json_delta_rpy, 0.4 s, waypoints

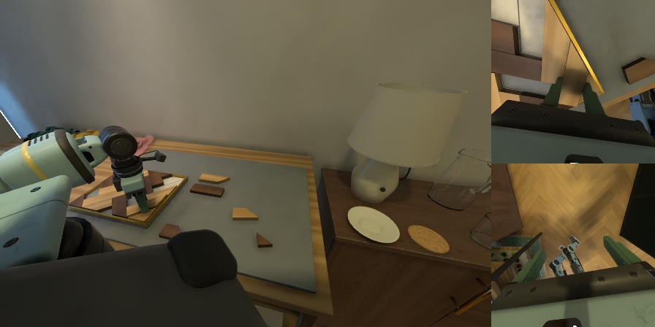R 286 -401 148, 1 -1 -100, -57 -82 0, 110. L 145 579 51, 0 0 -100, -7 -100 0, 38. Base. Head 55 32. Camera 174 73 447, 49 69 -53, 82 -57 0

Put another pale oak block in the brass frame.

{"right": {"position": {"x": 0.2, "y": 0.0, "z": 0.1}}, "left": {"position": {"x": -0.2, "y": -0.1, "z": 0.0}, "grip": 0.48}, "base": {"forward": 0.1, "left": 0.1, "turn_left": 0.0}, "head": {"pan": -0.1, "tilt": 0.0}}
